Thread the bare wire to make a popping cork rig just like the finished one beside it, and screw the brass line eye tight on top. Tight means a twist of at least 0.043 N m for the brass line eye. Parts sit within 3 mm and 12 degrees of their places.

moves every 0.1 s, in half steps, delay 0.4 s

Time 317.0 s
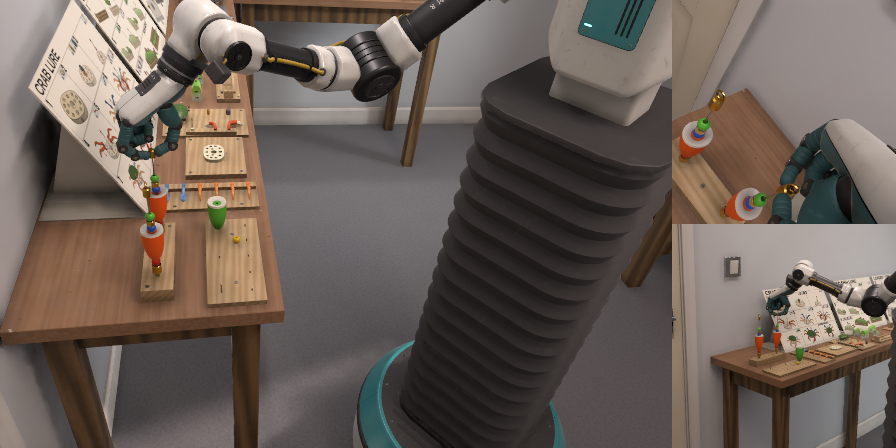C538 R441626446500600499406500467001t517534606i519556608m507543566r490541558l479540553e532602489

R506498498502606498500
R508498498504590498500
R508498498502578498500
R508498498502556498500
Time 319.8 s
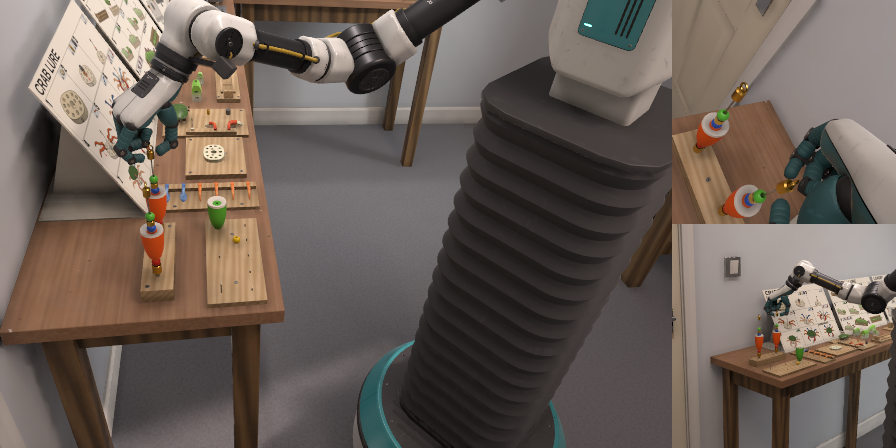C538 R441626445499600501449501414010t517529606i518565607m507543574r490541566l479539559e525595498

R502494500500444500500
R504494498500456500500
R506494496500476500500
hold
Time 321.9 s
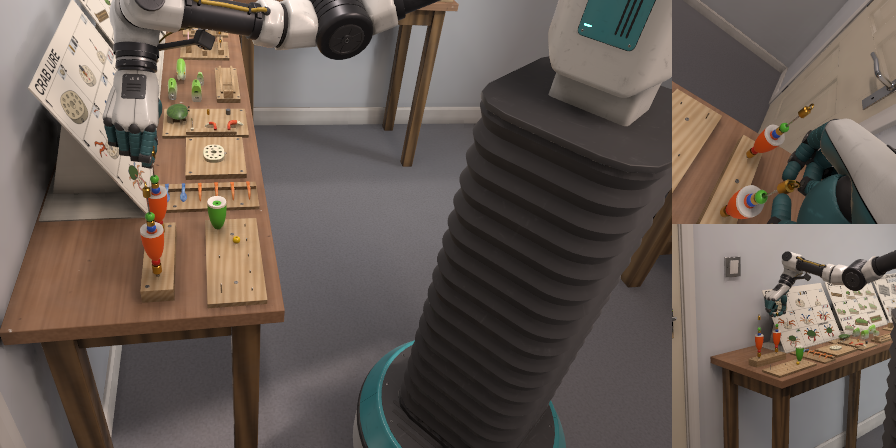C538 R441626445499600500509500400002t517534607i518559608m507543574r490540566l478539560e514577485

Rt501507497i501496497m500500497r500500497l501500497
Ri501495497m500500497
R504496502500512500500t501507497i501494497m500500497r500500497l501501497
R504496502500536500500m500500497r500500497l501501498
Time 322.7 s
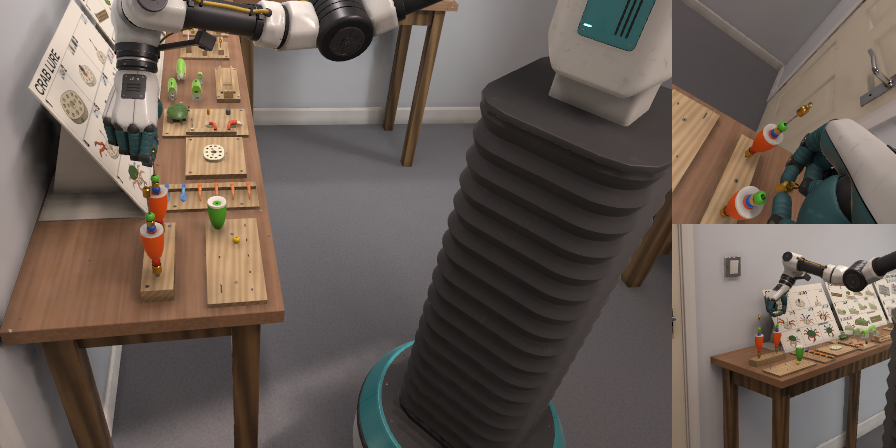C538 R441627445500600500494500400000t518535606i519556607m507543569r490540561l479540555e515581488

R504496500498596500500m500500497r500501497l500501498
R506496498498602500500
R506496498500608500500
R504496500500612500500m500501499r500501499l500501499
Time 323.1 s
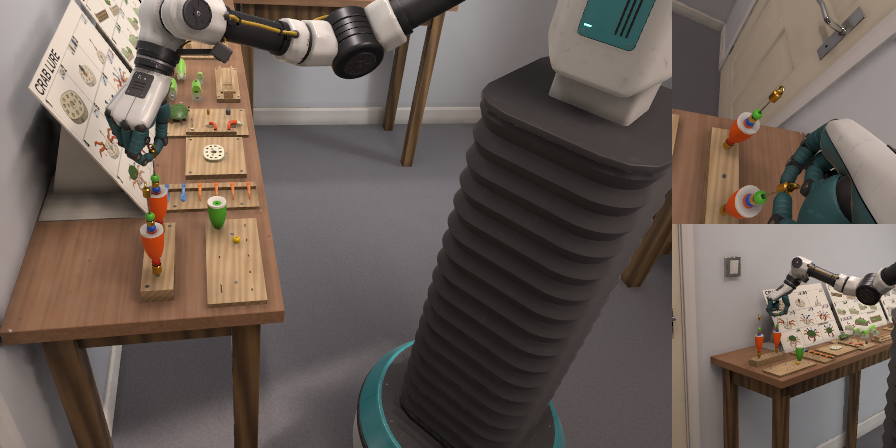C538 R441627446499600501452500412000t517535606i519556607m507544566r490540559l479540553e523593498

R504496500500616502500
R506496500502618500500
R508496498502620500500m500501499r500502499
R508496498502620500500
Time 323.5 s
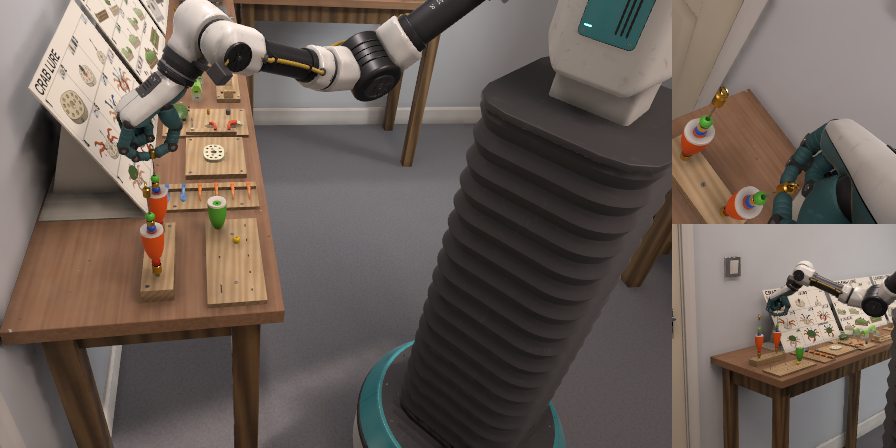C538 R441627446500600499403500474000t517535606i519556607m507544564r490541557l478541551e531602492

R508496498502614500500
R506496498502600498500
R506496498502588498500
R506496500502572498500
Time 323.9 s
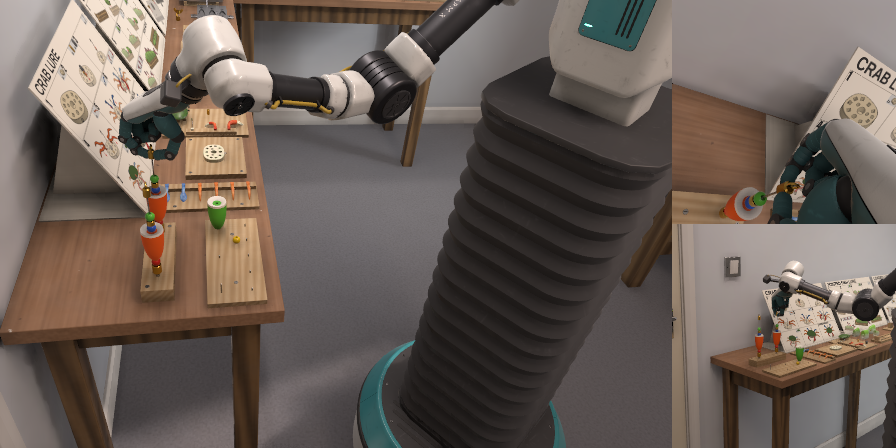C538 R442627446499600499409500543000t517535606i519556607m507545563r490543556l478542551e533600473

R506496500502544500500t501504498i501495498
Rt501503499
Rt501502499i501497499m500500501r499500501
Ri500497499m500499502r500499502l501499501
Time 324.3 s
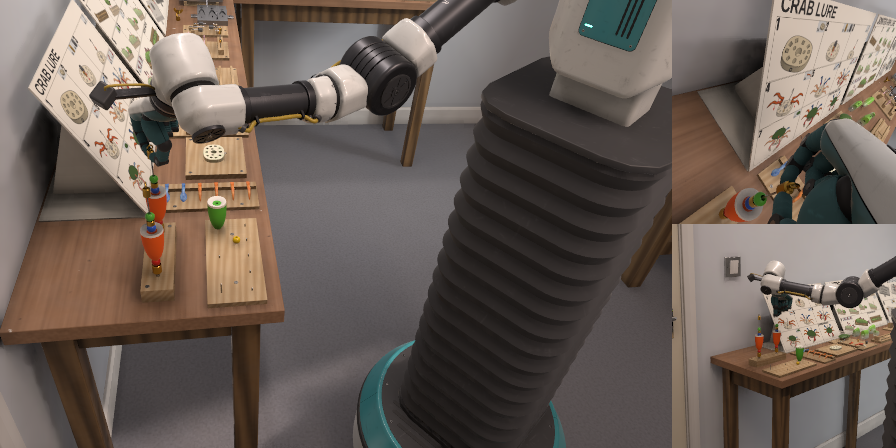C538 R442627446500600500454500589000t517535605i519556607m507545562r490543556l478542551e528586459

R504496500t500502499i500498499
R504496500498498498500t500501500i500499500m499500500r501500500
R502496500498494498500t500499500i501500500m500501498r500501499l500501499
R502496502498474498500t500497501i500502500
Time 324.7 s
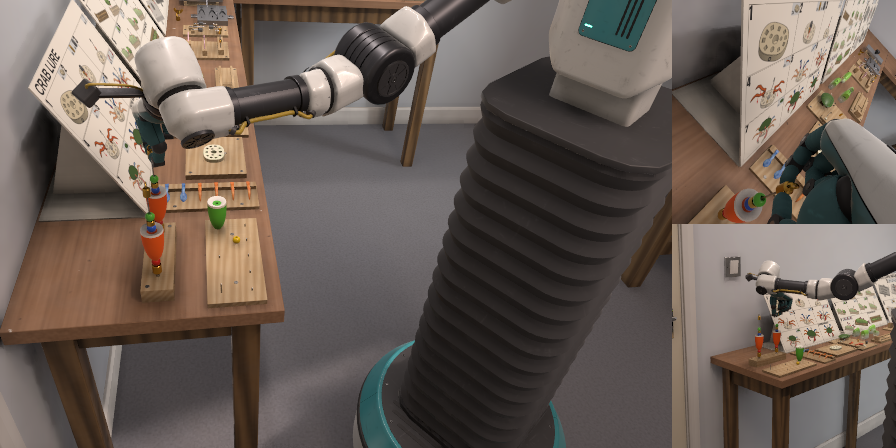C538 R443627446499600501457499590001t518535606i519556608m507545563r490543557l478542551e527583458

R502496502500446500500t500495500i499504499
R504496504500426502500t500494500i499508499m500499504r500499502l500499502
R502496502498410502500t500497500m500498507r500498506l500499503
R502496500498396500500i499504500m500499508r500499504l501498506
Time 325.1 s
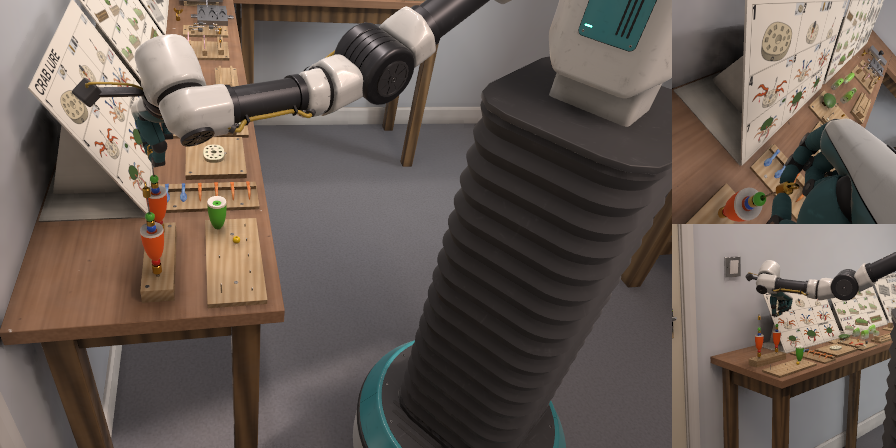C538 R442626446501600500447501585004t517533606i519558608m507545562r490543557l478542551e527585459

R500496500500388500500t500501500m500499507
R500496500500384502500r500500502l500500503
R500494500498384502500m499500503l500500502
R500494500498382500500l500500502
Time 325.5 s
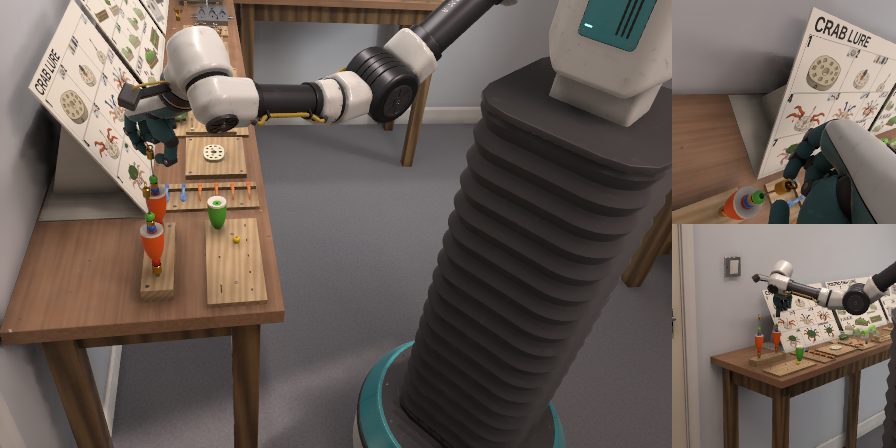C538 R442627446501600500411501546011t517528606i518565607m507544569r490541561l478540554e533599472

R500494498498386500500r499500502l501499502
R500494496496390500500m500500501
R500496496496396500500r500500502
R500494498496400500500
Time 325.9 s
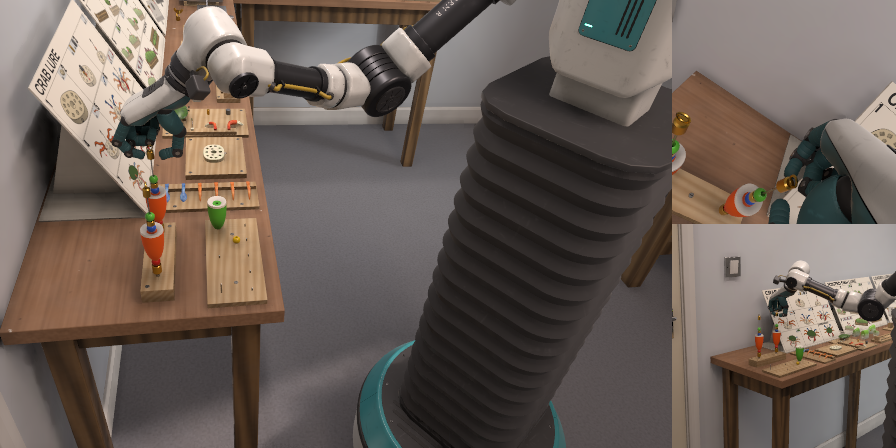C538 R442627446500600501405501469010t517529606i518565607m506543573r490541563l479540558e531602491

R502494498498406500500r500499501
R502492496498420500500r500499501
R502494496498432500500
R504496498498438500500
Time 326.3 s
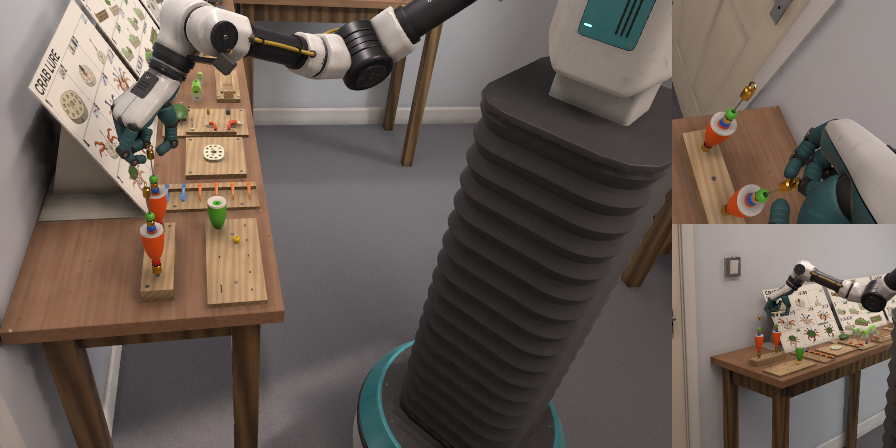C538 R441627445500600500456500410010t517529606i517565607m506543574r490541565l479539560e523594498

R504494498500448500500
R506494498500470500500
hold
hold
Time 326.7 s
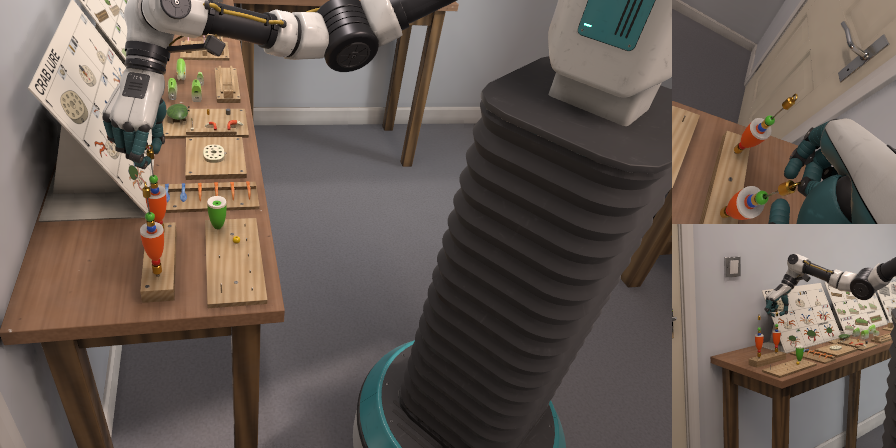C538 R441627445500600499500499400010t517529606i517565607m506543574r490540566l479539560e516582490

R506494502500500500500
Rt500503500i500497500
R504496500t500505500i500495500
R504496500
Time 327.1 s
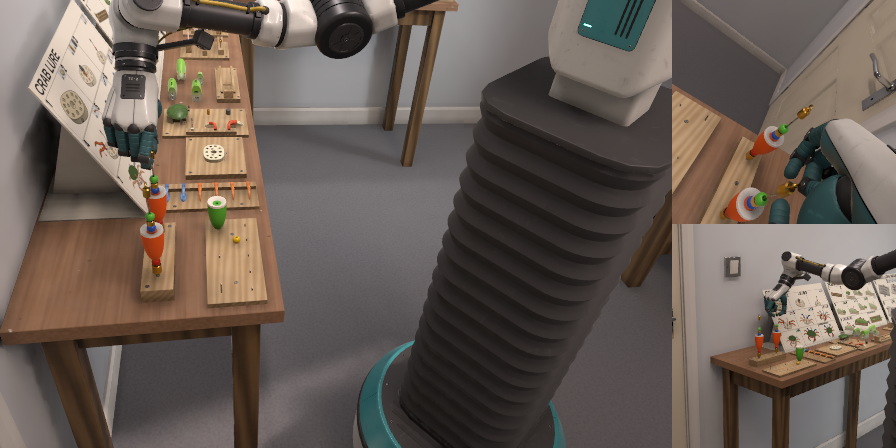C538 R441626444500600499509499400010t517529606i517565607m506543574r490540566l479539560e513577485

Ri501495500
Ri501495500
Rt500501500i501495500
R504496502500502500500t500502500i500495500
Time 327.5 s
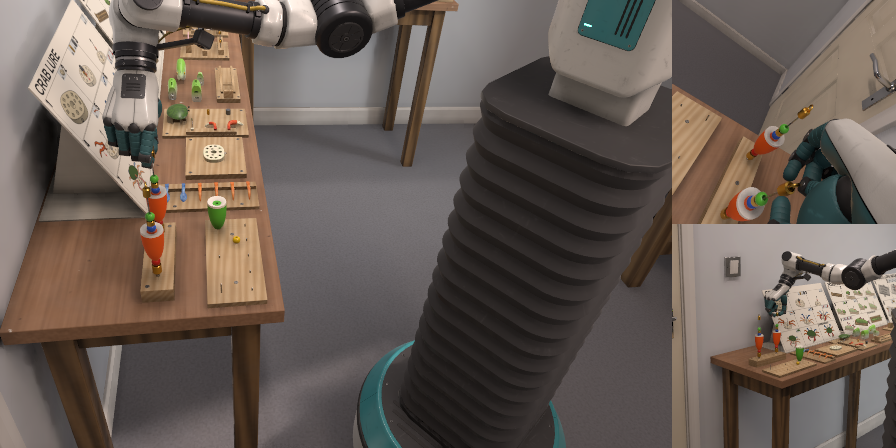C538 R441626444501600499509499400004t517534606i518561608m506543574r490540566l479539560e513577485

R504496502500518500500t500500499i500499499
R504496502500540500500t501503497i501497497m500500497r500500498l500500498
R504498502500556500500t501506496i501495496r500500497
R504496500500562500500m500500497l501500497
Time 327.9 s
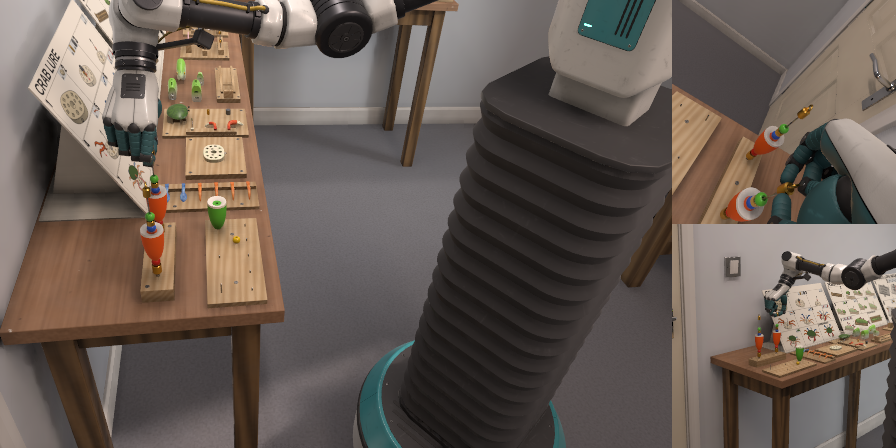C538 R441626444501600499508499400001t517534607i518557609m506543574r490540566l479539560e513577485

R504496500500572500500t501506498i501494498m500500497r500500497
R504496500500586500500m500500497r500500497l501501497
R504496500500596500500i501493497m500500497
R504496500500604500500t501507497m500500497r500500497l500500498
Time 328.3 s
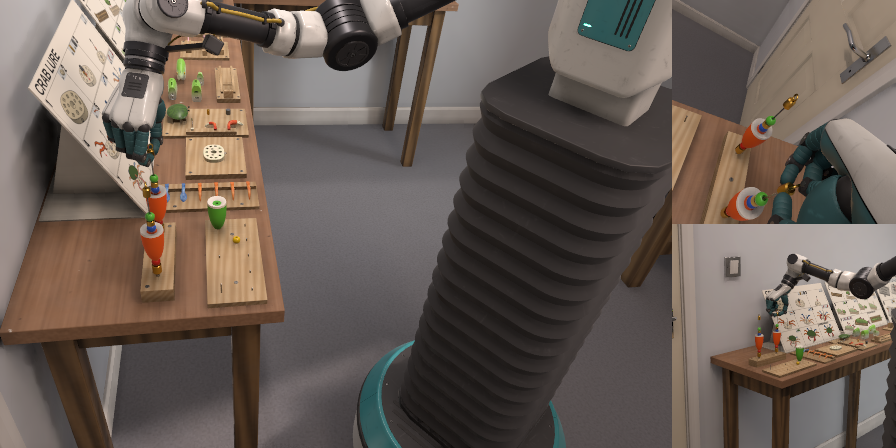C538 R441627445501600499476500403000t518535605i519557607m506543571r490540563l479539557e519588494

R504496500502608500500m500500497l500500498
R504498500502612500500m500500497r500501497l500500498
R506498498502616500500
R506498498502618500500m500501498l500501498
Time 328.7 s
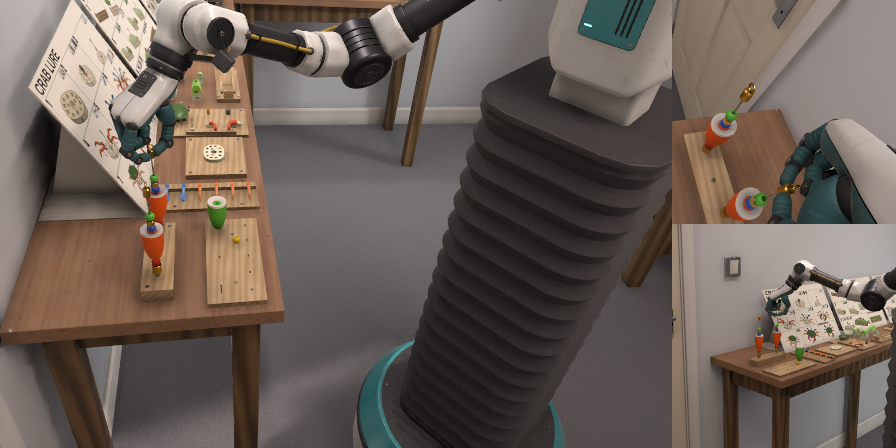C538 R441626445500600499419500442000t517535606i519556608m506543567r490540560l479540554e527598497

R506498498502618498500
R506498500502618498500m500501498r499501499
R508498500504614498500
R508498498504598498500l500501499
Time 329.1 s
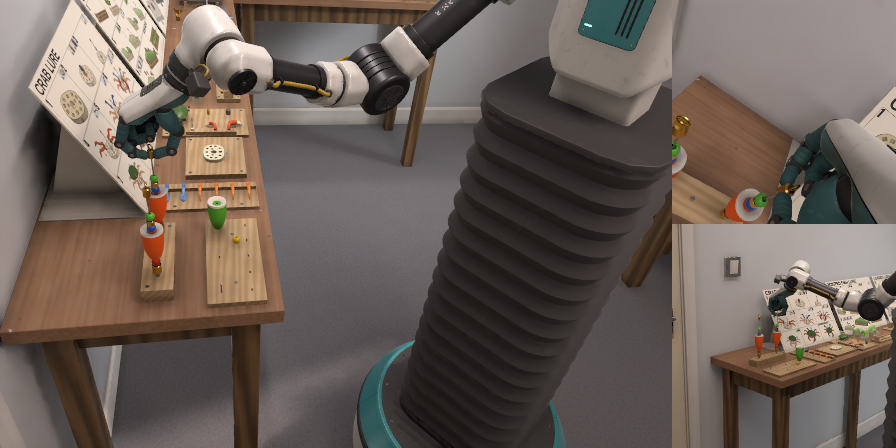C538 R441626446500600499401500516000t517535606i519556608m506544564r490541557l479540552e533602482

R508498498502584498500r500501499
R506498498502568498500
R506496498500542498500
R506496500500518498500
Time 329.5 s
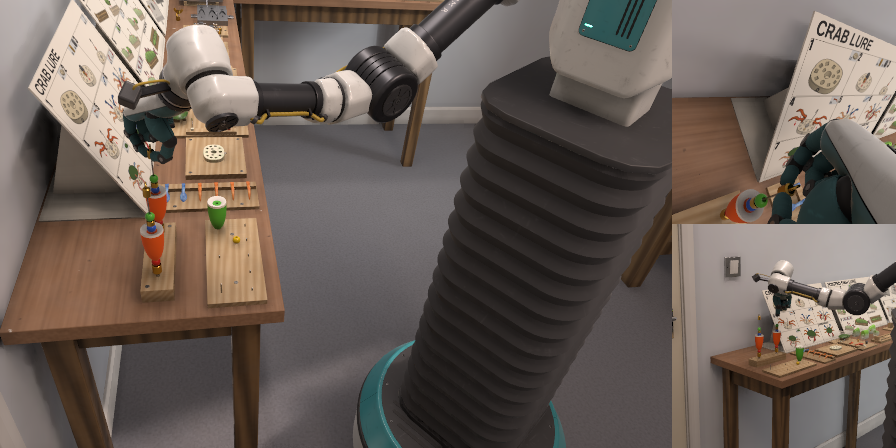C538 R442626446500600499436500577001t517535606i519556608m506545563r490542557l478541551e530593464

hold
hold
Rt501506497
R504496500502496500500t500503499i500497499
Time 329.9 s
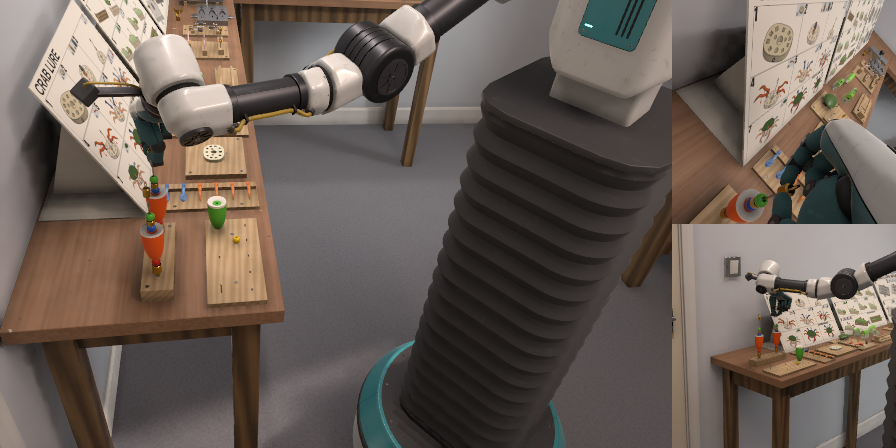C538 R442626445500600500457500590001t517535606i519556608m506545563r490543556l478542551e526582457

R502496500502490502500t500499500i500501500
R502496502500466502500t500497501i500502500
R502496502500442500500t500495502i499504500
R502496504500424500500t500493501i499508500m500499503r500499502l500499502
R502496502500408500500t500497500i499506500m500499507r500499504l500499503
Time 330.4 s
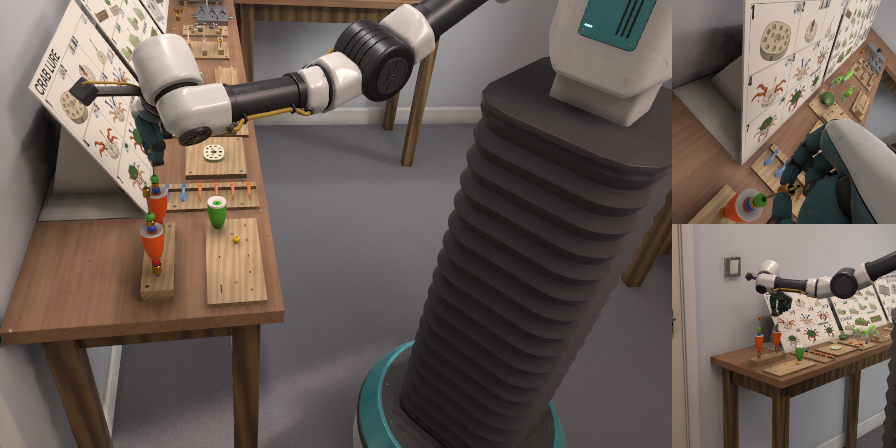C538 R442626446500600501455500589002t517534606i518557608m506545563r490543556l478542551e527583458

R502496500500394500500t500500499m500499509r500497505l501498506
R502496500500386500500r500499506l500500504
R502496500498384502500m500500505r500500504l500500502
R500496498498382500500m500500502r500501503l500500502
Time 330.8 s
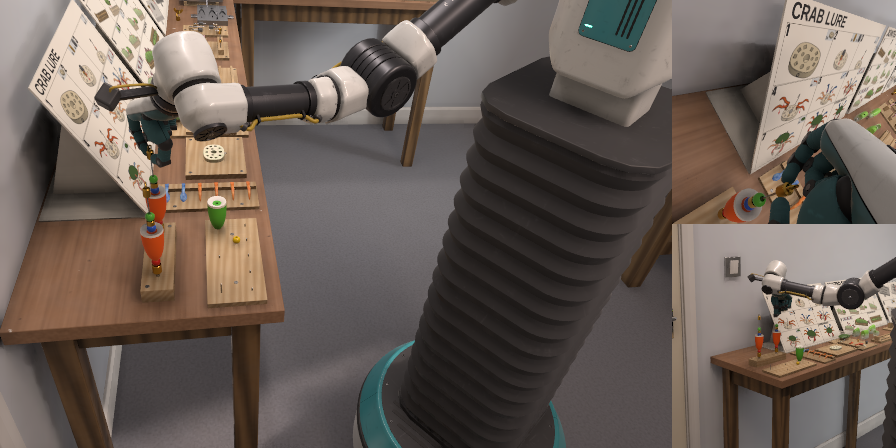C538 R442626446500600501424500565010t517528607i518563608m506544564r490542557l478541551e532596468

R500496498498382500500m500500502r500500502
R500494496498386500500r500500502
R500494496498392500500l500500502
R500494496498396500500r500500501
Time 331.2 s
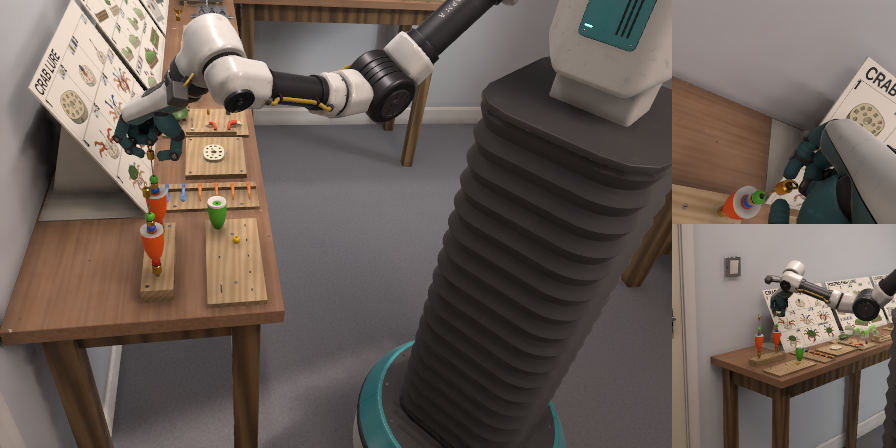C538 R441627446500600501401500485010t517529606i517565608m506543573r490541564l478540556e533603487

R500494498498400498500
R502494498498410498500l501499501
R502494498498424498500
R502494498498436500500
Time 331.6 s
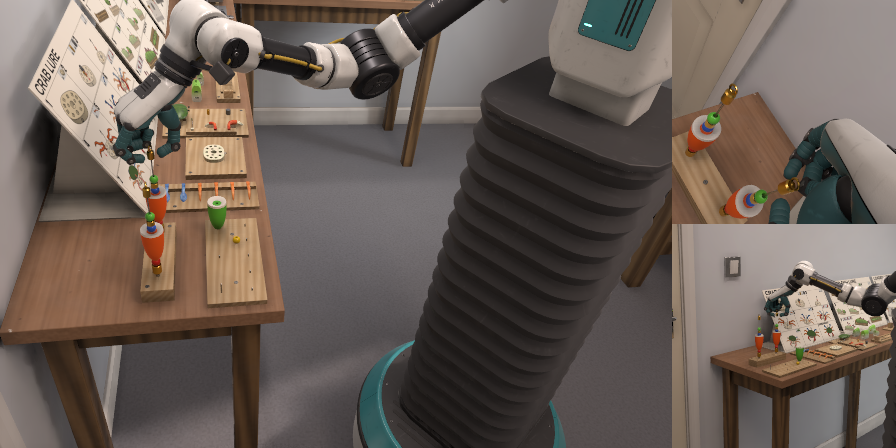C538 R441627445499600501432500427009t517530606i517565608m506543574r490541565l478540558e525596497

R504494498498440500500
R506494498500452500500
R506494498500472500500
hold
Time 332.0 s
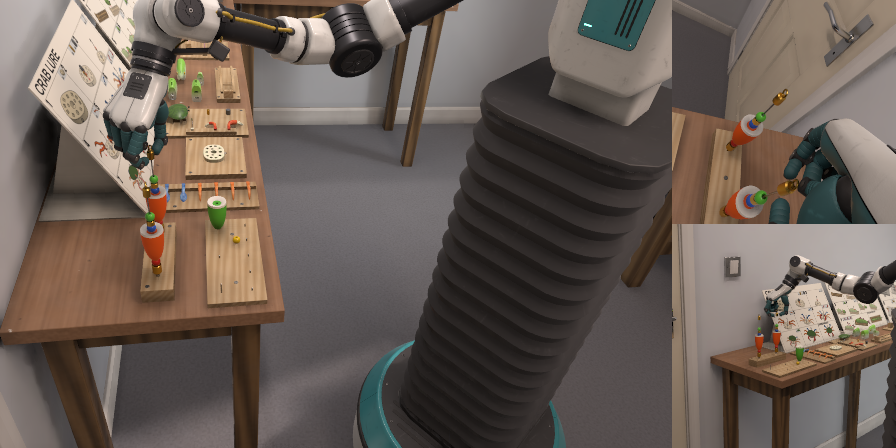C538 R440627445500600500488500401009t517530606i517565608m506543574r490540566l479539560e517585491

R506496502
hold
hold
Rt500505500i501495500
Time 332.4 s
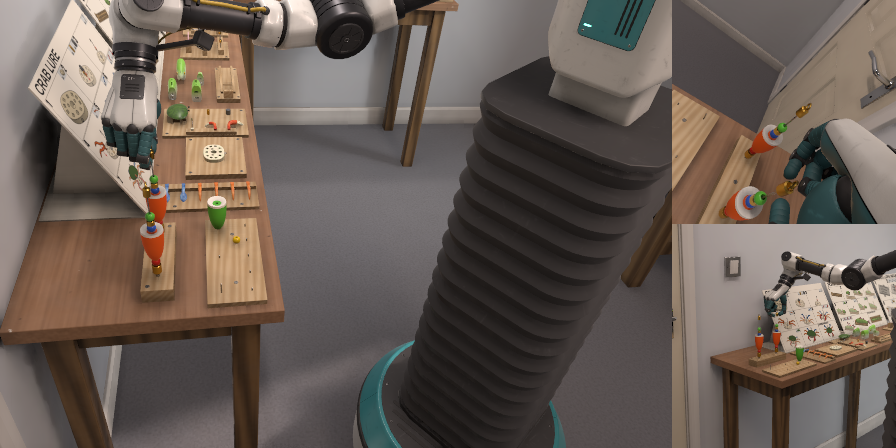C538 R440626444500600500510500401009t517530606i517565608m506543574r490540566l479539560e513576484

hold
Ri500495500
Ri500495500
Rt500501500i500495500
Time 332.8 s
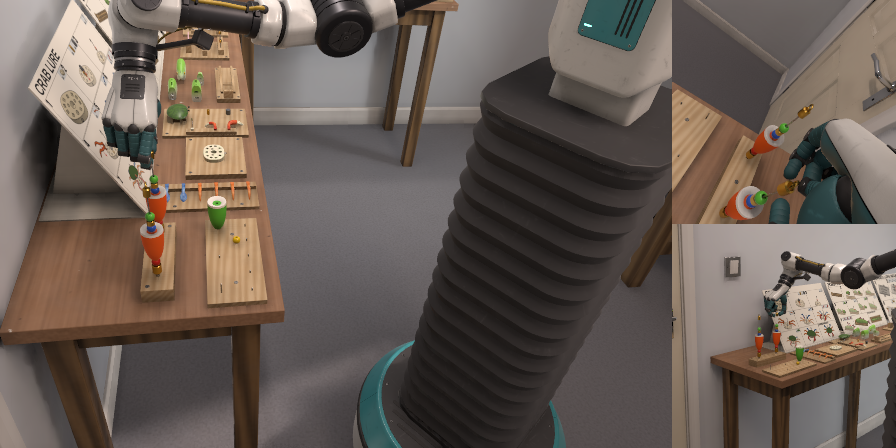C538 R441627444500600500510500400009t517530606i517565608m506543574r490540566l479539560e513576484

Rt500501500i501495500
Rt500500498i500498498
Rt501503497i501497497m500500498r500500498l500500498
R504496500500502500500t501506496i501495496m500500497r500500497l501500497
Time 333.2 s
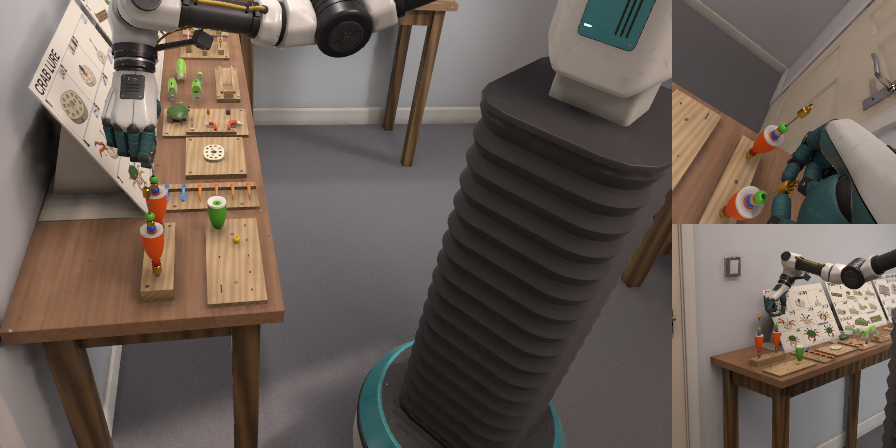C538 R441627444500600500510500400001t517534607i518558609m506543574r490540566l479539560e513576484

R504494502500520500500m500500497
R504494502500540500500t501506498i501494498m500500497r500500497l501501497
R506494504500554502500m500500497r500500497
R506494502500558502500m500500497l500500498
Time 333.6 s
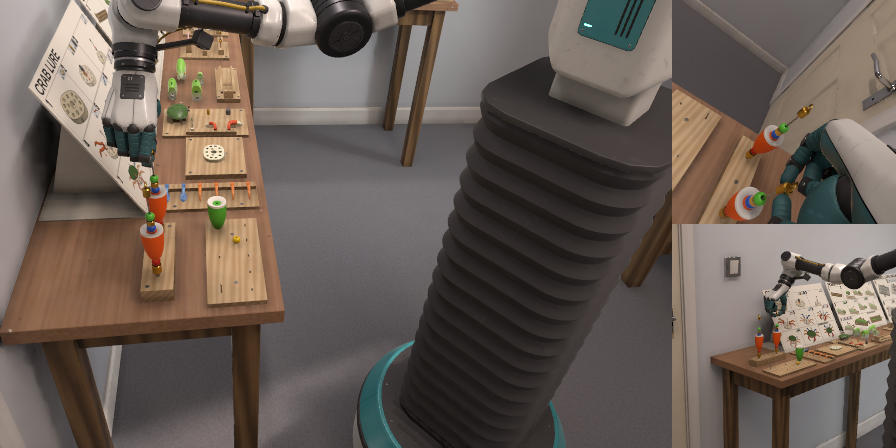C538 R441627444500600500509500400000t518535605i519556607m506543572r490540564l479539558e513576484

R504496502500570500500t501507497i501494497m500500497r500500497l500500498
R502496502500586500500
R504496500498596500500m500500497r500501497l500501498
R504496502498602502500
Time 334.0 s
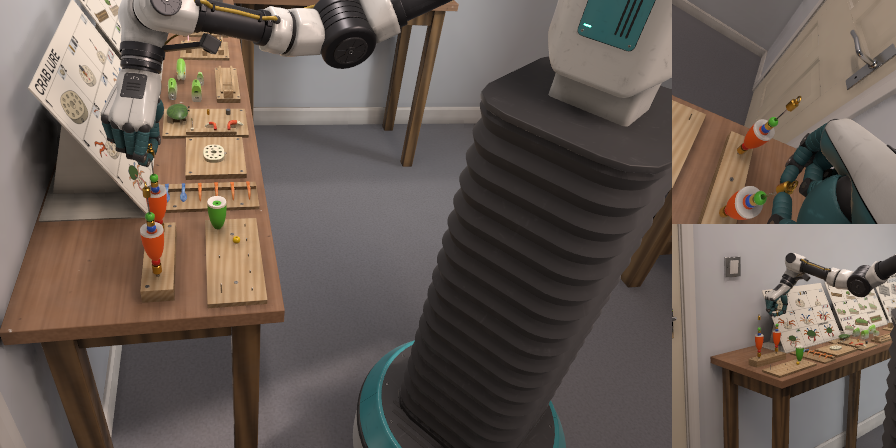C538 R441626445499600500478500402000t518535606i519556608m506543569r490540561l479540555e519588494

R504498502500606500500
R504498502500612500500m500501498r499501498l500501498
R506496500500616500500
R508496500502620500500
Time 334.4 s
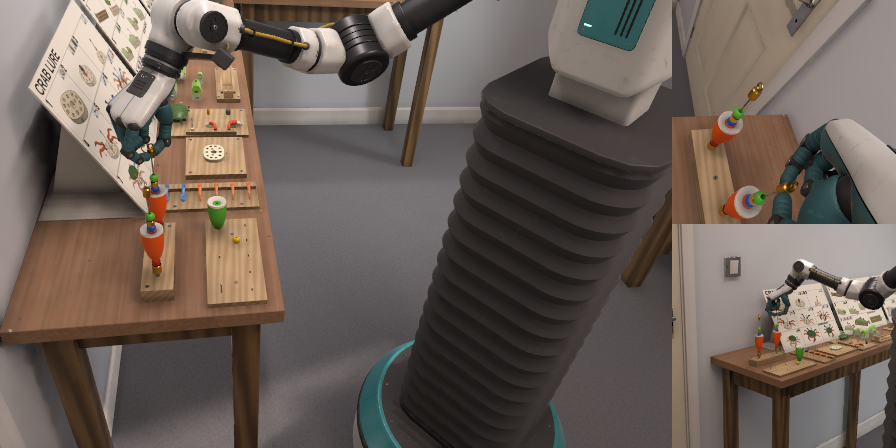C538 R441626445500600500426500433000t517535606i519556608m507543565r490541558l479540553e527598497

R508496500502620500500m500501499r500502499
R508498498502618500500
R508498498502614498500
R510496498502602498500
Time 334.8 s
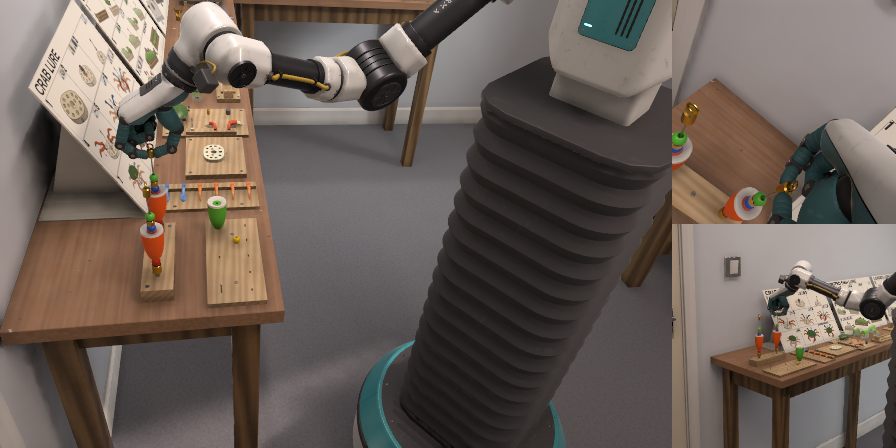C538 R441626446500600499400500494000t517535606i519556608m507544563r490542556l478541551e533603483

R508494498502588498500
R506494500502572498500
R506494500502544500500
R506494500502518500500
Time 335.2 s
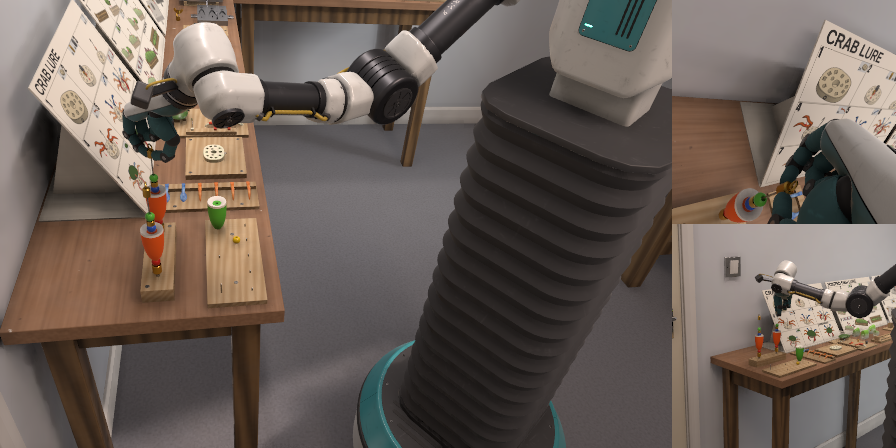C538 R442627446500600499430500571000t517535606i519556608m507545563r490543556l478541551e531593465

hold
hold
hold
R504496500500496500500t501505498
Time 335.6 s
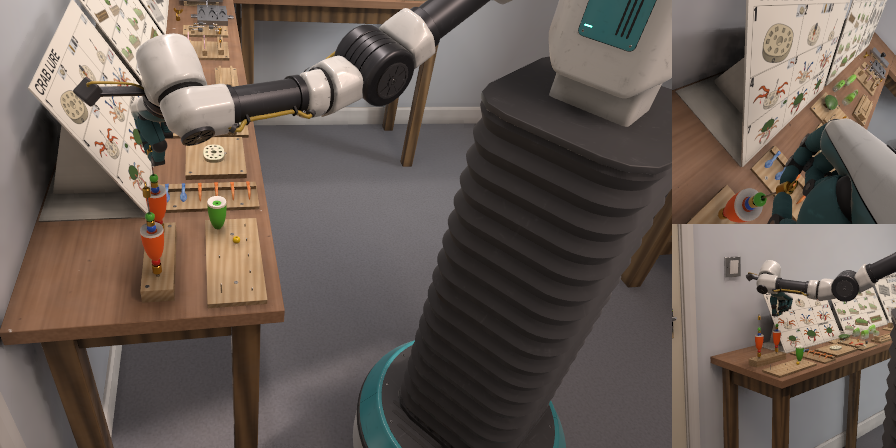C538 R442626446500600500457499590000t517535606i519556608m507545563r490543556l478541551e527583458

R502496500498488500500t500502499i500498499
R502496502498464500500t500499500i500501500
R502494502500438500500t500497500i500503500
R502496502500418500500t500495500i500504500
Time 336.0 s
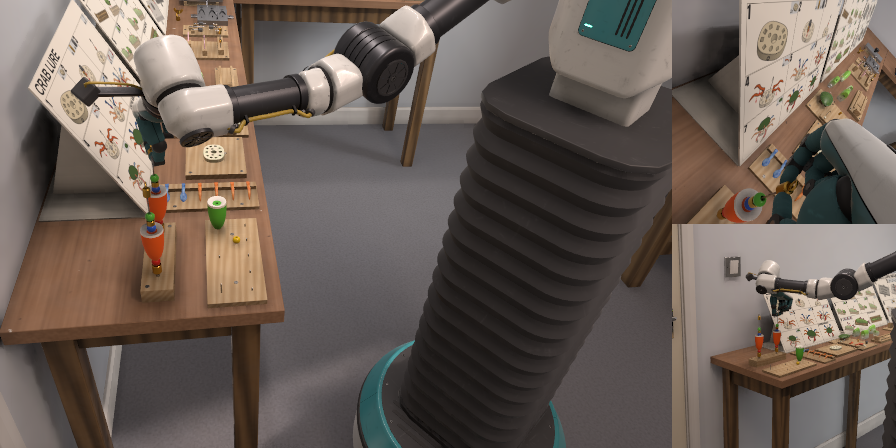C538 R443626446500600501457499590000t517535606i519556608m507545563r490543556l478541551e527583458

R502496500500400500500t500493501i499508499m500499504r500498504l500500502
R502498500500390500500t500497501i499506500m500499506l500499503
R502496500500384502500m500500506r500498507l501498506
R500496498498384502500m500500506r500500504l500499504
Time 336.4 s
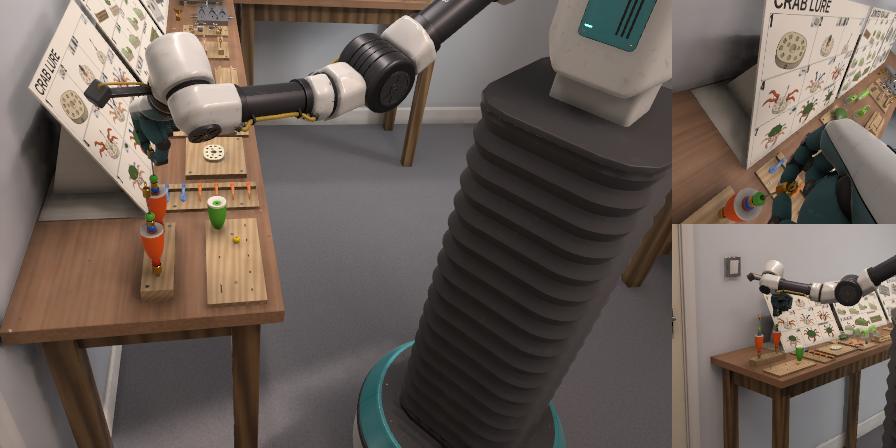C538 R442626446500600500428500569005t517532606i519559608m507545563r490543556l478541551e531594465

R500496498498382500500m500500505r500500504
R498494498498384500500m500499504r500500502l500500502
R498494498498386500500r500500502
R500494498498392500500r500500502
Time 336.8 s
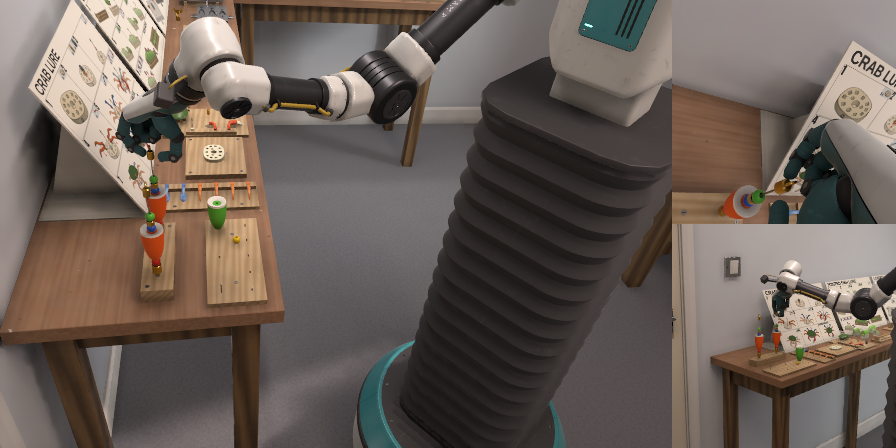C538 R442626446500600501400500500011t517529607i518565608m507544570r490541562l479540556e533603483

R502494496498398500500m500500501l500500501
R502494496498400500500r500499501
R502494498498412498500r500499501l501500501
R502494498498428498500
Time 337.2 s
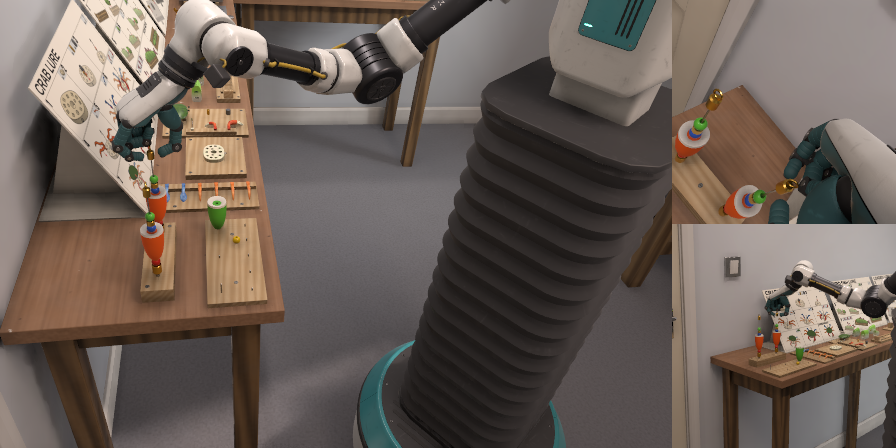C538 R441626445500600501428500431010t517529607i518565608m507543573r490541565l478540558e527598497

R502494498498440500500
R502494498498444500500
R504494500500454500500
R506494498500472500500
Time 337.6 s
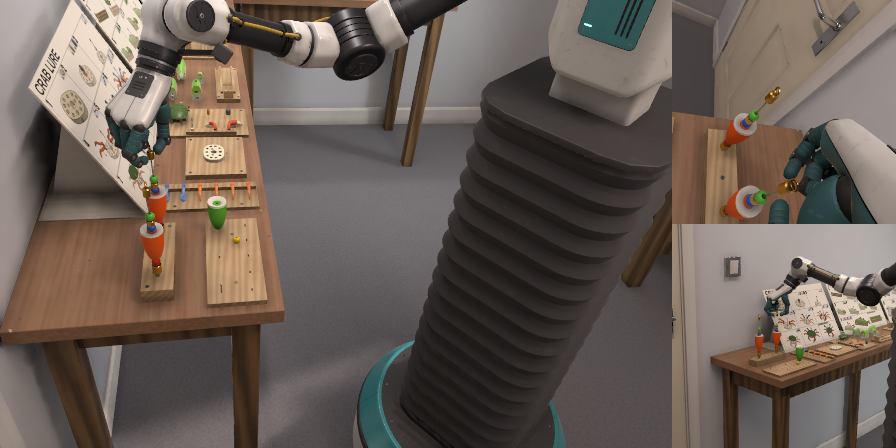C538 R441626445500600500479500402010t517529607i518565608m507543574r490540566l479540559e518587493

hold
hold
hold
Rt500505500i500495500
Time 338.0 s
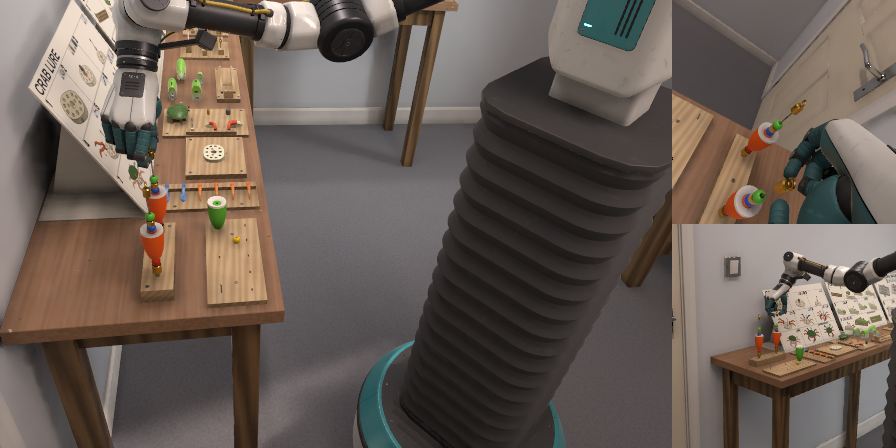C538 R440626444500600499509499400010t517529607i518565608m507543574r490540566l479540559e513576484

hold
Ri501495500
Ri501495500
Rt500501500i501495500
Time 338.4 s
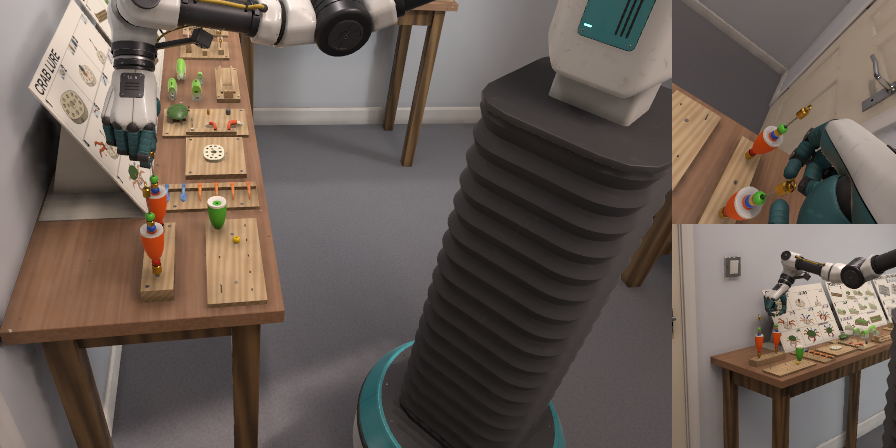C538 R441626444500600499510499401010t517529607i518565608m507543574r490540566l479540559e513576484

Rt500502500i500495500
Rt500499499i500499499
Rt501502497i501497497m500500499r500500498l500500499
Rt501505496i501495496m500500497r500500497l500500497
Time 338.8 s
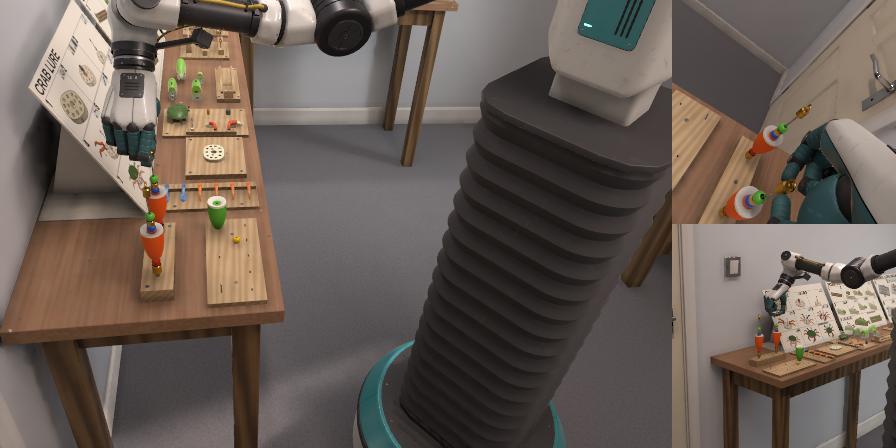C538 R440626444500600500510500400002t517534607i519558608m507543574r490540566l479540559e513576484

Rt501506497
R504494502500510500500t500506498i501494498m500500497r500500497
R504496502500530500500m500500497r500500497l501501498
R504496504500546500500t500507497i501493497m500500497l501501498
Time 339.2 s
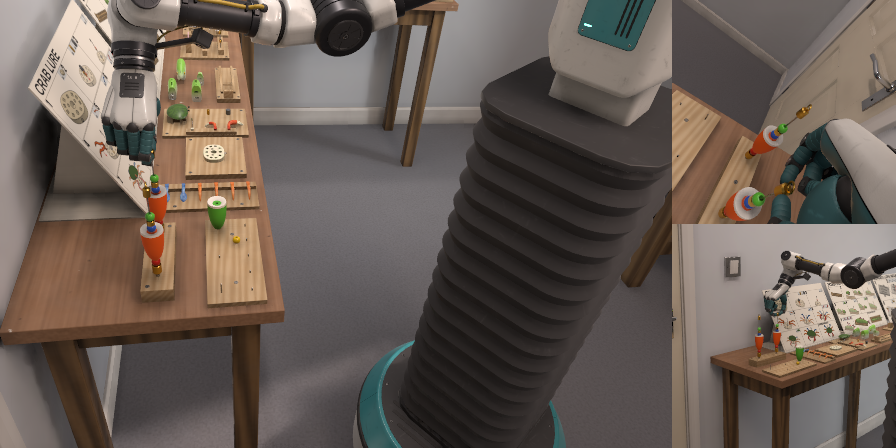C538 R440626444500600500510500400000t518534605i519556607m507543572r490540564l479540557e513576484

R506496502500554500500m500500497r500500497l500501498
R506496500500560500500
R506496500500576500500m500500497r500501497l500500498
R506494502500590500500
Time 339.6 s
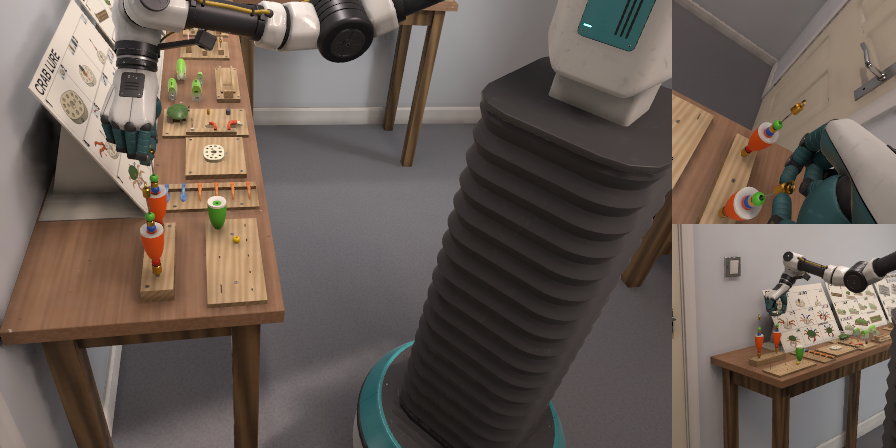C538 R440626445500600500493500400000t517534606i519556608m507543569r490540561l479540555e516583490

R506494502500600500500t502507497m500500497r500501498l500501498
R506496500500604502500
R504496500500610502500m500501498r499501499
R504496500500614500500
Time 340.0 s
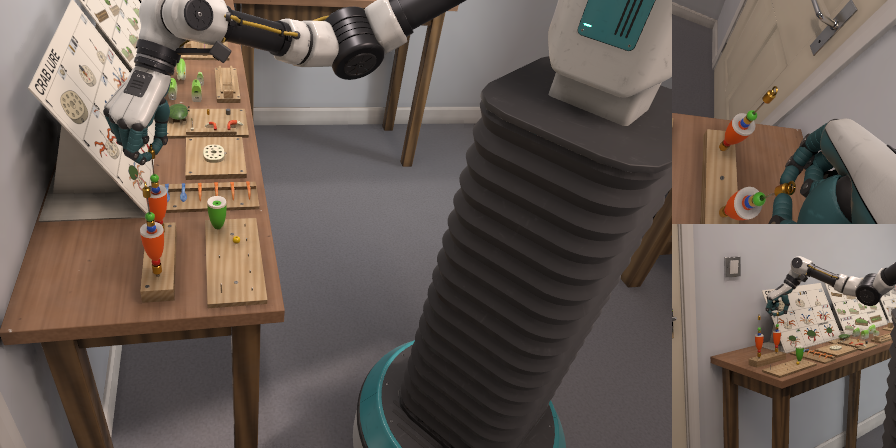C538 R441626445500600500440500420000t517534606i519556608m507544566r490541558l479541553e523594498

R504496500502618498500
R506496498502620498500m500501499r500501499l500500499
R508496496502620500500
R508496496502620500500
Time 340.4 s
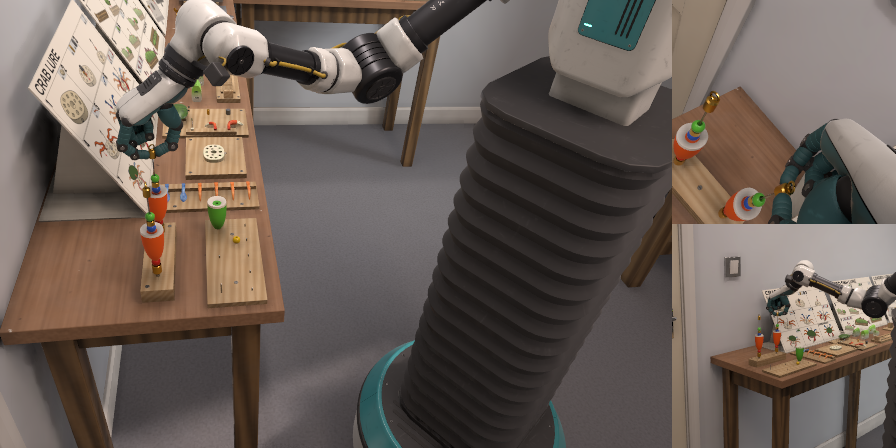C538 R441626446500600499402500481001t517534606i519556608m507544563r490542557l478542552e531602491

R506496498502608498500
R506496498502592498500
R506496498502580498500
R506496498502562498500t501506497i501494497r500501500
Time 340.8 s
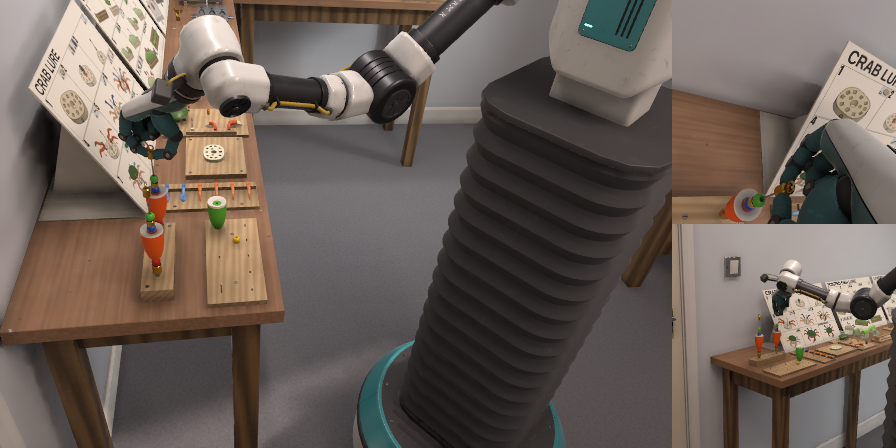C538 R442626446499600499413500550001t517534606i519556608m507545562r490542556l478542551e533598471

R506494498502536498500t501504498i501496498
Rt501503499m500499501r500500501l501500501
R504494502500502500500m500499502l501499502
Rm500499503r500499502
